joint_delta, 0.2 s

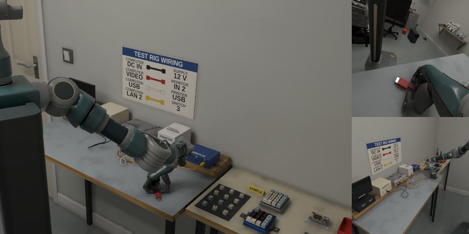R joints -39 44 44 63 90 -96 -116, 89 -548 -5, -15 8 -98, 46 89 0, 14, tips 18 26 106, 18 67 107, 6 44 74, -10 40 66, -21 39 59. Torso joints 814. Base. Camera -1003 174 903, 74 -54 -39, -57 -82 5

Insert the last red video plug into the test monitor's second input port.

R504499495492499502495497t500504501i500496501m500500500r500500499l500500500 T499 B500500500
